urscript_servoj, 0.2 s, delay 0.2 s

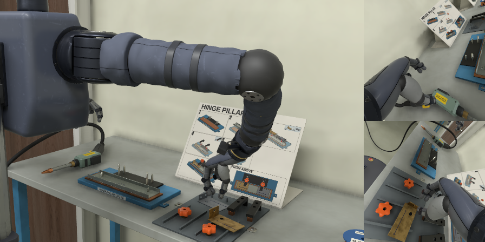R joints 87 73 -122 103 -54 41 97, 403 -305 86, 0 0 -100, 9 100 0, 20, tips 15 29 124, 23 64 126, 6 65 125, -10 40 66, -22 39 60. L joints 59 90 -86 109 131 -24 -52, 447 347 169, 10 -27 -96, -78 57 -24, 74, tips 15 -2 125, 23 -91 125, 7 -91 125, -10 -40 66, -22 -39 59. Torso joints 837. Base. Camera -451 -894 535, 74 63 -23, 65 -76 3
servoj([1.5268, 1.2668, -2.1364, 1.7937, -0.9391, 0.7193, 1.6932]) # right
rq_move(202) # right
set_thumb([0.015, 0.029, 0.124]) # right
set_index([0.023, 0.064, 0.126]) # right
set_middle([0.006, 0.065, 0.125]) # right
set_ring([-0.010, 0.040, 0.066]) # right
set_little([-0.022, 0.039, 0.060]) # right
servoj([1.0284, 1.5712, -1.4948, 1.9102, 2.2943, -0.4164, -0.9162]) # left
rq_move(58) # left
set_thumb([0.015, -0.002, 0.125]) # left
set_index([0.023, -0.091, 0.125]) # left
set_middle([0.007, -0.091, 0.125]) # left
set_ring([-0.010, -0.040, 0.066]) # left
set_little([-0.022, -0.039, 0.059]) # left
set_torso([0.837])
set_base([0.000, 0.000, 0.0000])

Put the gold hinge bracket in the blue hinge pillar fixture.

servoj([1.4976, 1.2545, -2.1359, 1.7800, -0.9275, 0.6918, 1.6735]) # right
rq_move(203) # right
set_thumb([0.015, 0.030, 0.125]) # right
set_middle([0.006, 0.064, 0.124]) # right
set_ring([-0.010, 0.040, 0.067]) # right
set_little([-0.021, 0.038, 0.060]) # right
servoj([1.0284, 1.5723, -1.4948, 1.9119, 2.2933, -0.4155, -0.9153]) # left
set_middle([0.007, -0.092, 0.125]) # left
set_ring([-0.010, -0.040, 0.065]) # left
set_little([-0.021, -0.039, 0.059]) # left
set_base([0.000, 0.000, -0.0004])
